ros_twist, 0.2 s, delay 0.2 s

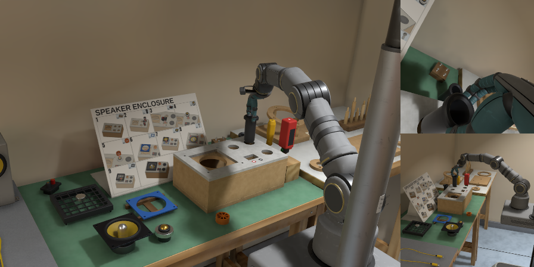R 654 -227 227, 0 0 -100, 87 -49 0, 45, tips 13 12 105, 20 70 105, 6 69 105. Base. Camera -385 729 729, 76 -53 -38, -56 -83 5

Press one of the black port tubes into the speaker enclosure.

twist: {linear: {x: 0.004, y: 0.000, z: -0.152}, angular: {x: 0.00, y: 0.00, z: 0.00}}
gripper: {position: 0.031}
thumb: {thumb_x: 0.000, thumb_y: 0.000, thumb_z: 0.000}
index: {index_x: 0.000, index_y: 0.000, index_z: 0.000}
middle: {middle_x: 0.000, middle_y: 0.000, middle_z: 0.000}
cmd_vel: {linear: {x: 0.000, y: 0.000}, angular: {z: 0.00}}
